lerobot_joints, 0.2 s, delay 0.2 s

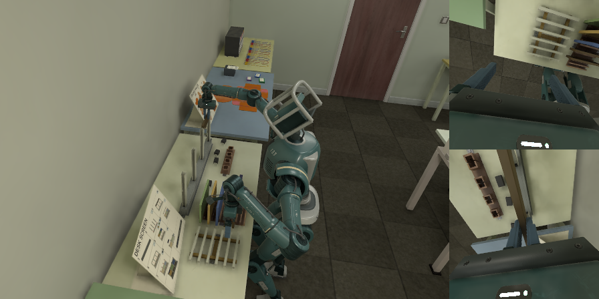R joints 109 49 -118 46 -72 90 -96, 554 -504 290, 0 0 -100, 100 0 0, 11. L joints 107 98 -77 125 106 -115 30, 269 420 353, 0 0 -100, 0 -100 0, 110. Torso joints 375. Base. Camera 203 1287 1342, 10 -81 -58, -99 -16 5
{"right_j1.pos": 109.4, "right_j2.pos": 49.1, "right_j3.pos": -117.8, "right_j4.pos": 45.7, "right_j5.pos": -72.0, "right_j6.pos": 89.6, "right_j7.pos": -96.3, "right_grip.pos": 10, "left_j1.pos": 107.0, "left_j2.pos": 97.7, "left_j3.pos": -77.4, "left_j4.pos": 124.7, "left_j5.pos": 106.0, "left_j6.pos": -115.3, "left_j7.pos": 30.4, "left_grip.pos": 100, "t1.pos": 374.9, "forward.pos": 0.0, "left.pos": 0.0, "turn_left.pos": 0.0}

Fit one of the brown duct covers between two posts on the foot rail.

{"right_j1.pos": 100.1, "right_j2.pos": 50.5, "right_j3.pos": -116.9, "right_j4.pos": 47.8, "right_j5.pos": -72.1, "right_j6.pos": 80.2, "right_j7.pos": -95.5, "right_grip.pos": 0, "left_j1.pos": 107.0, "left_j2.pos": 97.7, "left_j3.pos": -77.4, "left_j4.pos": 124.7, "left_j5.pos": 105.9, "left_j6.pos": -115.3, "left_j7.pos": 30.4, "left_grip.pos": 100, "t1.pos": 374.9, "forward.pos": 0.0, "left.pos": 0.2, "turn_left.pos": 0.0}
